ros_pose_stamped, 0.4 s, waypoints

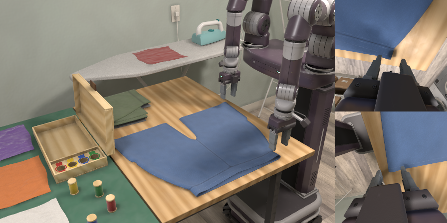R 233 -166 862, 4 0 -100, 100 -1 4, 53. L 345 272 860, 2 0 -100, -100 1 -2, 53. Base. Camera 1232 1011 1615, -43 -77 -48, -86 51 -4
right_pose: {position: {x: 0.2328, y: -0.1664, z: 0.8617}, orientation: {x: 0.709, y: 0.705, z: 0.014, w: 0.014}}
right_gripper: {position: 0.0530}
left_pose: {position: {x: 0.3447, y: 0.2719, z: 0.8597}, orientation: {x: -0.705, y: 0.709, z: -0.009, w: 0.008}}
left_gripper: {position: 0.0533}
base: {forward: 0.0000, left: 0.0000, turn_left: 0.000}

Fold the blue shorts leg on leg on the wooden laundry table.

right_pose: {position: {x: 0.2416, y: -0.1715, z: 0.8212}, orientation: {x: 0.709, y: 0.705, z: 0.016, w: 0.007}}
left_pose: {position: {x: 0.3572, y: 0.2675, z: 0.8161}, orientation: {x: -0.707, y: 0.707, z: -0.009, w: 0.007}}
base: {forward: -0.0002, left: 0.0000, turn_left: 0.000}
